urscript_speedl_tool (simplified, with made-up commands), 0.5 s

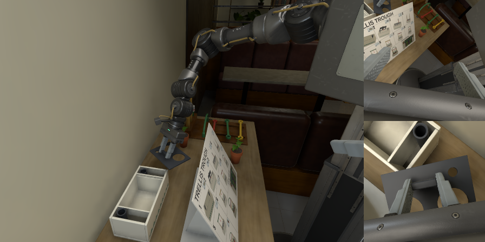R -72 552 708, -35 90 -26, -61 0 79, 39. L 306 178 281, -11 54 83, 92 -25 29, 110. Camera 695, 0 49 87, 100 0 0

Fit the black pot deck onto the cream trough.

right: speedl(in_tool([0.161, -0.069, 0.062, -0.43, 0.00, 0.90]), a=5)
right: rq_move(186)
left: speedl(in_tool([0.000, 0.000, 0.000, 0.00, 0.00, 0.00]), a=5)
left: rq_move(0)
